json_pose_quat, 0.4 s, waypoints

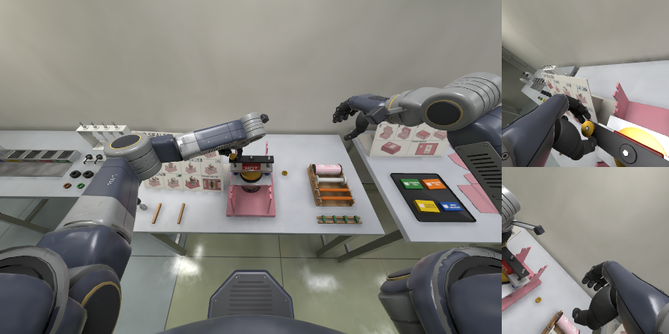R 502 -271 1195, 24 7 -97, 93 25 25, 49, tips 15 15 124, 21 79 126, 4 79 126, -12 79 122, -27 81 109. L 572 72 995, 0 -1 -100, -62 -78 1, 34, tips 15 -22 124, 24 -71 126, 6 -71 126, -10 -40 66, -22 -39 59. Base. Head 0 52. Camera 109 -1 1511, 61 0 -79, 0 -100 0
{"right": {"position": [0.502, -0.271, 1.195], "rotation": [0.078, 0.605, 0.786, 0.101], "gripper": 0.049, "thumb": [0.015, 0.015, 0.124], "index": [0.021, 0.079, 0.126], "middle": [0.004, 0.079, 0.126], "ring": [-0.012, 0.079, 0.122], "little": [-0.027, 0.081, 0.109]}, "left": {"position": [0.572, 0.072, 0.995], "rotation": [0.006, 0.944, -0.329, 0.002], "gripper": 0.034, "thumb": [0.015, -0.022, 0.124], "index": [0.024, -0.071, 0.126], "middle": [0.006, -0.071, 0.126], "ring": [-0.010, -0.040, 0.066], "little": [-0.022, -0.039, 0.059]}, "base": [0.000, 0.000, 0.000], "head": [0.000, 0.908]}

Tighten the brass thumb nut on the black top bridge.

{"right": {"rotation": [0.078, 0.604, 0.786, 0.101], "ring": [-0.012, 0.080, 0.122]}, "left": {"position": [0.570, 0.073, 0.994], "rotation": [0.006, 0.936, -0.353, 0.001], "gripper": 0.007, "thumb": [0.017, -0.044, 0.119], "index": [0.022, -0.059, 0.123], "middle": [0.006, -0.059, 0.122], "ring": [-0.010, -0.040, 0.064], "little": [-0.021, -0.039, 0.057]}, "head": [-0.003, 0.906]}
